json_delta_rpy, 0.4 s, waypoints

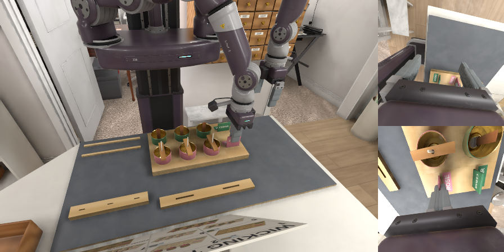R 350 202 70, 0 0 -100, -100 0 0, 3. L 241 359 154, 0 -1 -100, 100 0 0, 94. Base. Camera 796 -77 513, -76 20 -62, 24 97 1

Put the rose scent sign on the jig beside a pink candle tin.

{"right": {"position": {"x": 0.0, "y": -0.4, "z": -4.4}, "rotation": {"roll": 0.1, "pitch": 0.0, "yaw": 0.0}, "grip": 0.00}, "left": {"position": {"x": 0.1, "y": 0.0, "z": 0.0}}, "base": {"forward": 0.1, "left": 0.1, "turn_left": 0.0}}
